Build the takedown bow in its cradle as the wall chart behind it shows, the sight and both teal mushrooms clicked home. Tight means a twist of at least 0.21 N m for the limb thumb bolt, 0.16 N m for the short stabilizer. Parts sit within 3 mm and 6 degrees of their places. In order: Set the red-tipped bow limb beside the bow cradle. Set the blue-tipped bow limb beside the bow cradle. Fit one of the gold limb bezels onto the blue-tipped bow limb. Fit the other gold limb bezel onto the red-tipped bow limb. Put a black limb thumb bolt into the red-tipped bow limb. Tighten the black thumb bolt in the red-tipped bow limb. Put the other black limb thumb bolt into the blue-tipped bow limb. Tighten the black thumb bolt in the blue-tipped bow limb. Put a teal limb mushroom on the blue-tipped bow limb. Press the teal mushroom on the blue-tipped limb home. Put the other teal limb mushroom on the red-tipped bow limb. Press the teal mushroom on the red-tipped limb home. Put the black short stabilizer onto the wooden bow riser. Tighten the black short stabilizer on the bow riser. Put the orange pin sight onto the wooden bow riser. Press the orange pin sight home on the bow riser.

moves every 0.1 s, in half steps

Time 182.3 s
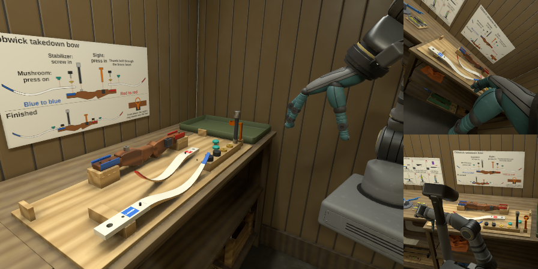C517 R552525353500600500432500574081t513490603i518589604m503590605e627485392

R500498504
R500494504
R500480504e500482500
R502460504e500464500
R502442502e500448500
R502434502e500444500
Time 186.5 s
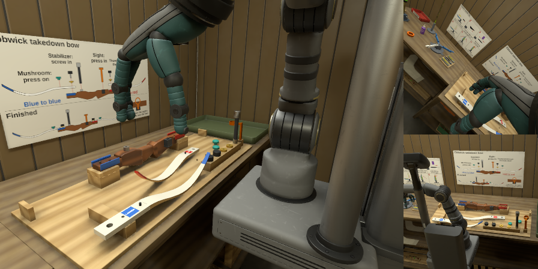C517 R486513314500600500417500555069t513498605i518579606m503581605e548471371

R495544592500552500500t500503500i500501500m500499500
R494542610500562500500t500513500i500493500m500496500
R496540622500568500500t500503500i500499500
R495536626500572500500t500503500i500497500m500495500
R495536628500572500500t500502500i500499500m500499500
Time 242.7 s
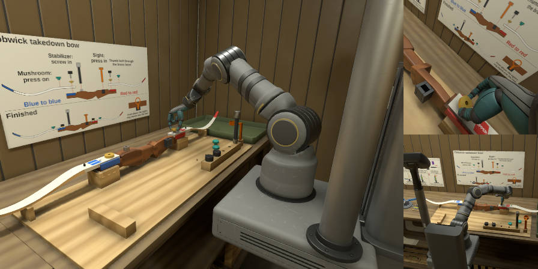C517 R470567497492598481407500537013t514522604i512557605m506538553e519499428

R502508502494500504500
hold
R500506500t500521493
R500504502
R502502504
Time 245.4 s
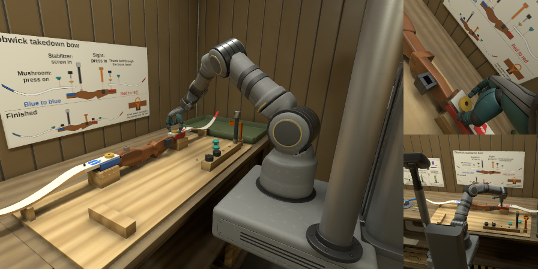C517 R470569497500600500407500537024t512514605i512566605m506537556e517494421

Rt500499500m500500505
R500492500m500500504
R500478500
R500464500
R500456500
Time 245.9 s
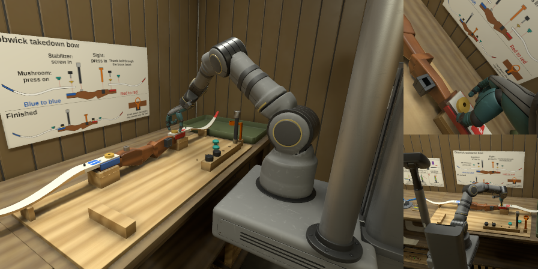C517 R470567497500600500407500537026t512513604i512566606m506536562e517493420

R500458500
R500468500
R500480500
hold
hold
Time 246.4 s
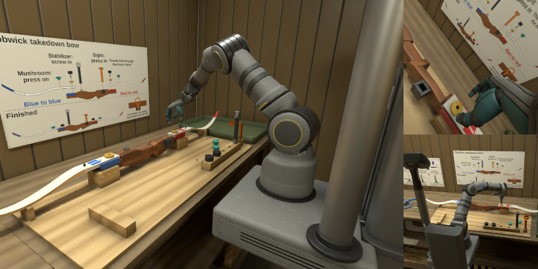C517 R470561497500600500407500537026t512513604i512566606m506536562e518491419

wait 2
Rt500499500i501501500m500500501
Rt500494501i502507501m499501510
Rt500486501i504514501m498511529
Rt500480499i505517499m499537539
Rt500483498i505516498m501549532
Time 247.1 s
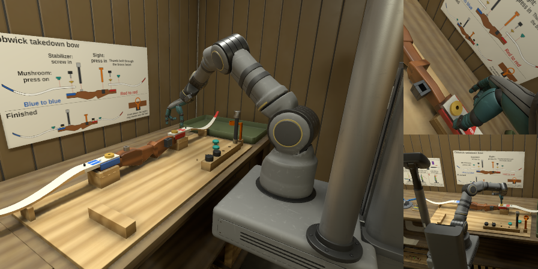C517 R470561497500600500407500537050t512500605i516579606m504547591e518491419

Ri504510498m502541515
Rm502523502
hold
Rm500504499
R504496496500496500500t500509501i500495501m500495499e498500496
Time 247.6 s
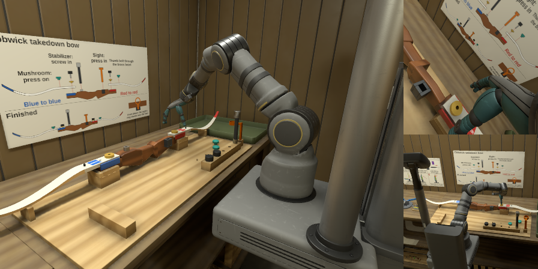C517 R470561497500600500407500537081t512490603i520589604m506589606e518491419

R513490487500490500500t500514501i500489501m500489500e505490490
R528488467500480500500t500514501i500487501m500488500e515478485
R543492446500468500500t500511500i500489500m500488500
R562502423500454500500t500505500i500489500m500488500
R575510406500442500500t500504500i500496500m500495500
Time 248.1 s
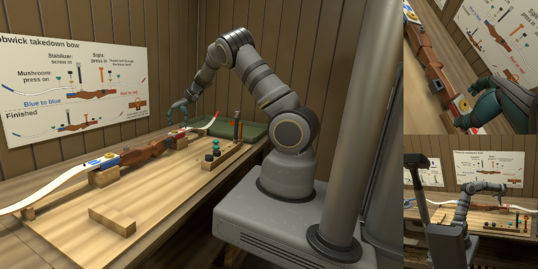C517 R475560490500600501403500523053t512507605i520572606m506572605e522486416

R586516394498434500500t500504500i500496500m500495500
R590522387498428500500t500503500i500500499m500499500
R592524385498426500500t501509499i500496499m500496499
R594526385498426500500t501500500i500499500m500499500
R590526389498430498500t501507499i500495500m500495499
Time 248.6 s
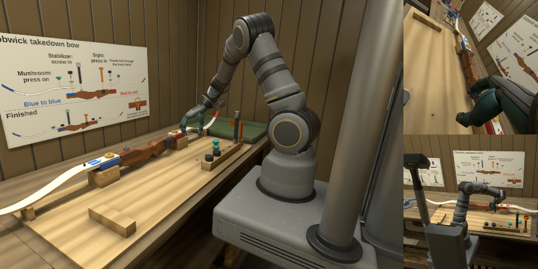C517 R493564468499600501403499476041t513514604i520568605m506567605e532478411

R582526396498436498500t500497500i500500501m500501500e527480477
R569526414498446498500m500501500
R554524433498458498500
R538522454498470498500
R523516473500482500500
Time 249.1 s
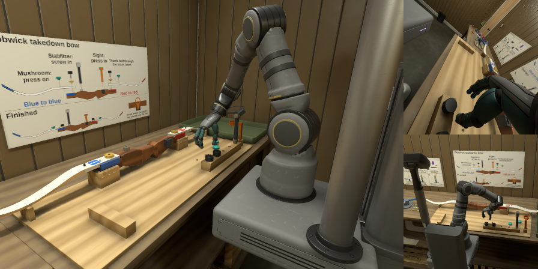C517 R506569451500600500418500443044t513511604i520568606m506567605e537475407

R513512487500490500500
hold
hold
hold
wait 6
R498508500
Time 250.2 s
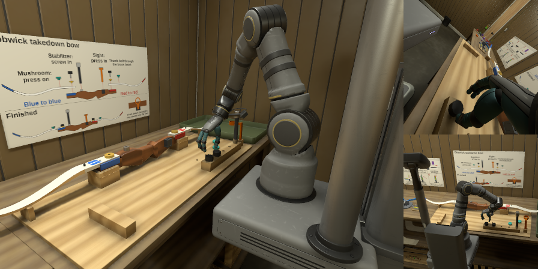C517 R508570449500600500420500439044t513511604i520568606m506567605e537475407

R498520500
R498534500
R500542502
R500542502
R500534502t500503500i500498499m500498500
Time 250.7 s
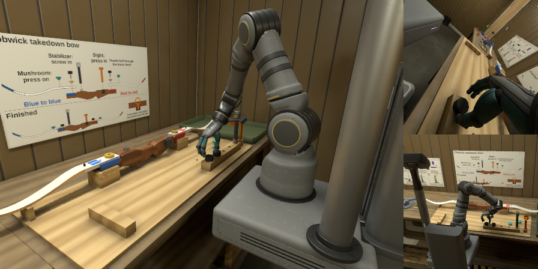C517 R508576449500600500420500439044t513511604i520568606m506568605e534477410

R500524500t500505500i500495499m500495500
R500514500t500505500i500495500
R500508500t500505500i500495500m500495500
Rt500504500i500496500m500496500
Rt500504500i500495500m500496500
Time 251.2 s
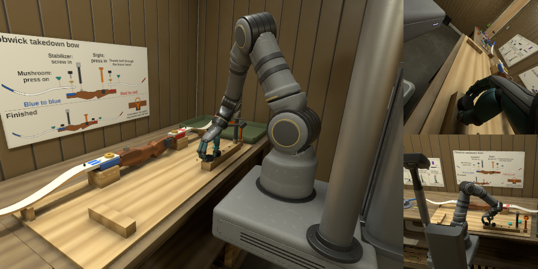C517 R508580449500600500420500439031t513517604i520561605m506561605e532478412

Rt500504500i500495500m500496500
Rt500499500i500495500m500496500
Rt500504499i500498499m500499499
Rt501515496i499494498m500495498
Rt502525492i499490497m499491496
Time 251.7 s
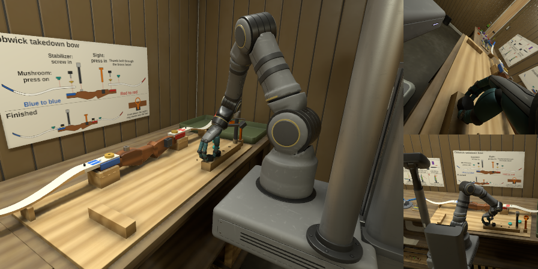C517 R508580449500600500420500439027t513519604i520558605m506559605e532478412

Rt502527491i499488497m499489496
Ri499487497m499488496
Rm500487496
Ri498487496
R500492502
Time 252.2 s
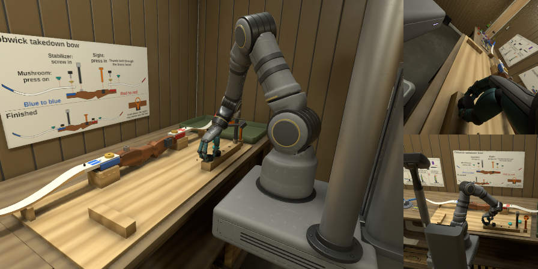C517 R508580449500600500420500439025t513521604i521557605m505558605e532478412

R500480502
R498460502
R496440504
R491428512t502518495i498491498m499491497
R481426523498504500500i498492498
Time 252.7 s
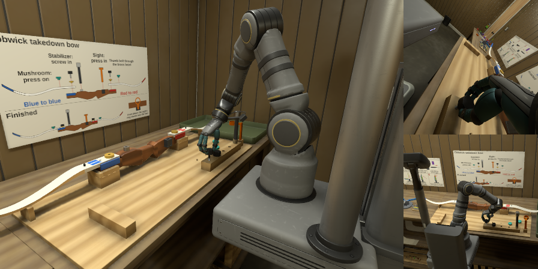C517 R507572450500600500420500439025t513520604i520557605m505558605e536475408

R466432544498508500500t502519494i498491497
R446442567498512500500t502522493i498489497m500489496
R429452586500514500500t502520494i499490497m500490496
R419462600500516500500t502517495i499491498m500491497e445544547
R414470606500516500500t502520494i499489497m500490496
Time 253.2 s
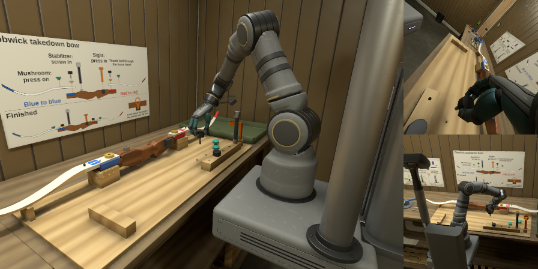C517 R499561461500600500417500445025t513521604i520558605m505558605e532478412

R414476608500518500500t502523493i498488497m500489496
R412480608502518500500t502525491i498487496m500488495
R414480608502518500500
R416482604502516502500
R425486594502516502500
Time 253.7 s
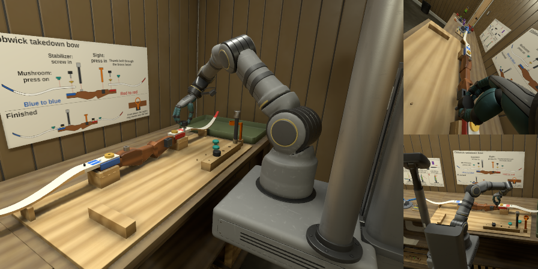C517 R480555484501600499410501456025t514521604i520558605m505558605e523493425

R438492579502514502500
R451498559
R466504542500508502500
R479506527
hold
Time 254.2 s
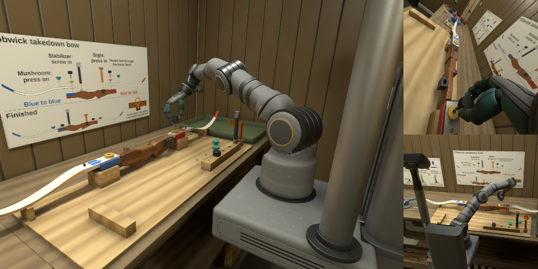C517 R470555496500600499408500462024t514521604i520558605m505558605e523508437

Rt500518495i499490498m500491497
R498500502t500517495i499491497
hold
hold
hold
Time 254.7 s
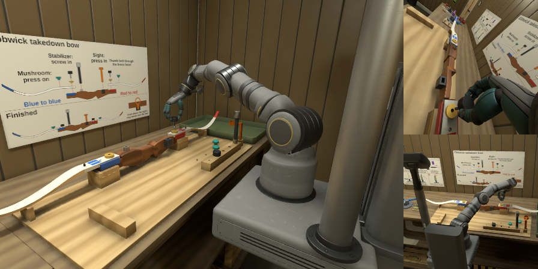C517 R469555497500600500407500462025t513520604i520557605m505558605e523510438

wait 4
R502508500
R504516500
R502522500
R502520500
R500516500
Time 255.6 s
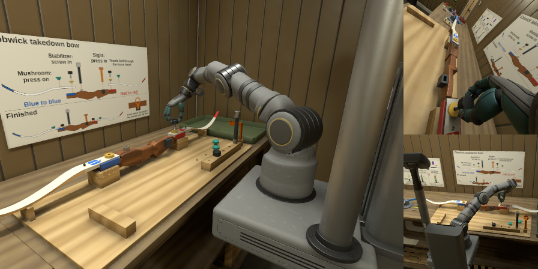C517 R470558497500600500407500462025t513520604i520557605m505558605e522510438

R500512500
hold
hold
hold
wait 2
R500508500
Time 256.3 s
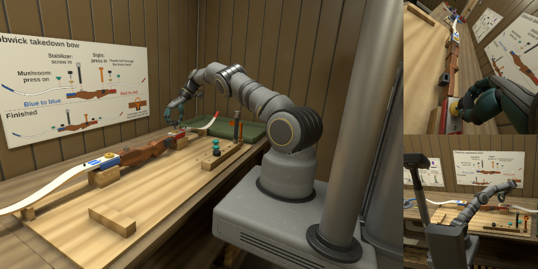C517 R470560497500600500407500462025t513520604i520557605m505558605e522510437

R500518500
R500526500
R500528500
R500522500
R500516500502504500500
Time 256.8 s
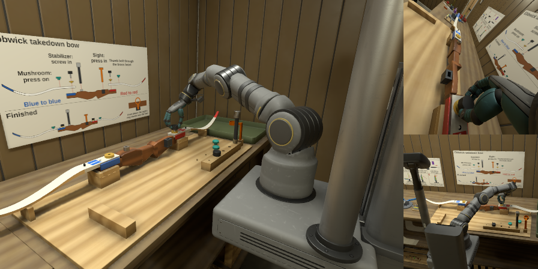C517 R470565497500600499407500462025t513520604i520558605m505558605e522511438

R500508500502526500500
R500502500502554500500e481434451
R500502502500590500500t500520494i499490498m500490496
R500502502500620500500t501522494i498489498m500489496
R500502500500638500500t501524492i498488497m500488495
